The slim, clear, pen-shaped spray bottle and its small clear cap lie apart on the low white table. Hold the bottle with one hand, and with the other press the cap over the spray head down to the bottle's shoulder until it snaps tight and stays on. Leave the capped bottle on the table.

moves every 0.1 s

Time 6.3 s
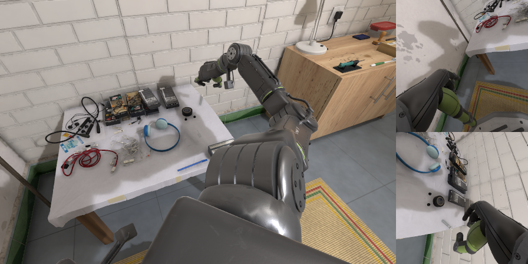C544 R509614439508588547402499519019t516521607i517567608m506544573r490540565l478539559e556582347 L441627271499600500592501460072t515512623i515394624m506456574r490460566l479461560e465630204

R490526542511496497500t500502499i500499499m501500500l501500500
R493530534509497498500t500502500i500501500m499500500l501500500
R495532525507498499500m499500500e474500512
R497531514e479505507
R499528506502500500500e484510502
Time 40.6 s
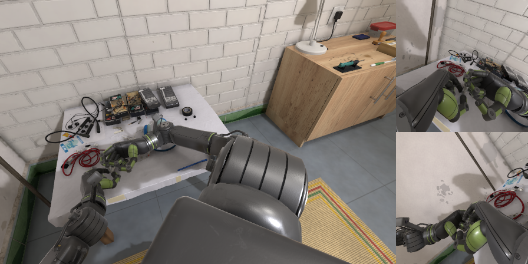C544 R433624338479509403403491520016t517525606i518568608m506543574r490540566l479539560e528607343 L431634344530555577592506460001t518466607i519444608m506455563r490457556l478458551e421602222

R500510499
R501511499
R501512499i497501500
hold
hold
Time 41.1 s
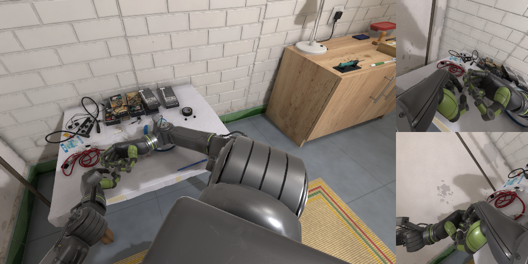C544 R433624338479509403403489520016t517525606i518569607m506543574r490540566l479539560e528607343 L430634344530555578592506460001t518466607i519444608m506455563r490457556l478458551e421602223

hold
R502513500
R502515500
R502516500i497501501
R502517500
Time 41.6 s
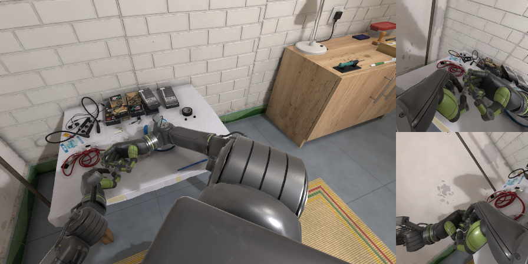C544 R433624338479509403403489520016t517525606i518569607m506543574r490540566l479539560e528608342 L431634344530555578592506460001t518466607i519444608m506455563r490457556l478458551e421602223

hold
Ri496501501
hold
hold
R502518499
R502519499
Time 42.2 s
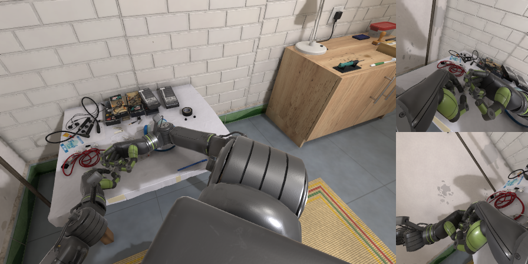C544 R433624339479509403403488520016t517525606i518569607m506543574r490540566l479539560e527608342 L430634344530555578592506460001t518466607i519445608m506455563r490457556l478458551e421602223

R501521499
R501522499
Ri495501502
Ri495502502
hold
hold
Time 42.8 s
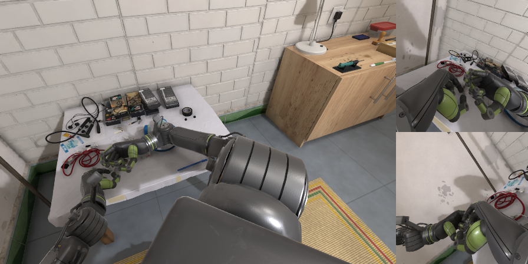C544 R433625339479509403403487520016t517525606i518568607m506543574r490540566l479539560e527608342 L430634344530555578592506460001t518466607i519444608m506455563r490457556l478458551e421602223

hold
R503523498i494503502
hold
hold
Ri494503502
Ri494504502
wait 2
R502519498 Lt500490494i502509495
R502515498i493504502
R502511499
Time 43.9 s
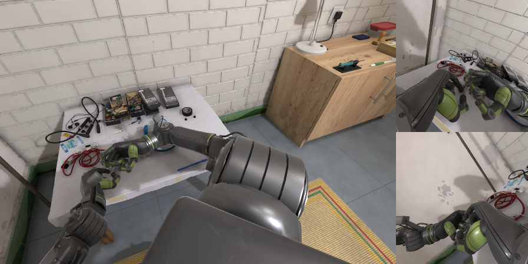C544 R433624339479509403403487520016t517525606i517569607m506543574r490540566l479539560e527608342 L430634344530555578592505460001t518466607i519444608m506455563r490457556l478458551e421602223

R501507499
R501503498
R500499498i494502501
R500496499
R500494499i495500500
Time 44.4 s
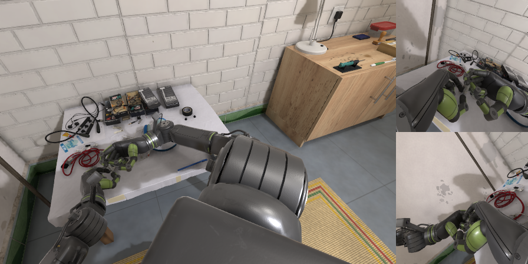C544 R434623338479509403402492520018t517525606i516573610m506543574r490540566l479539560e530606343 L431634343531555578592505460001t517466606i520444608m506455563r490457556l478458551e421602222

Ri497498498
Ri500496498
Ri501497498
R499500500
Ri500499499
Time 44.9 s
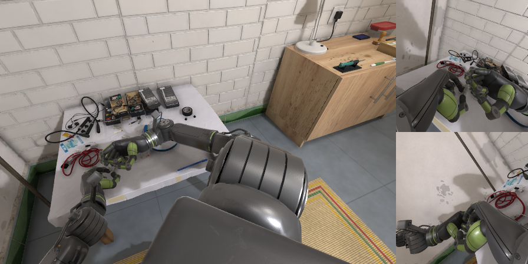C544 R434621338479509403402492520017t517525606i517569608m506543574r490540566l479539560e530606343 L431634343530555578592505460001t517466606i520444608m506455563r490457556l478458551e421602222

R500501499
R502503500
R503504502
R502504502
R500505500
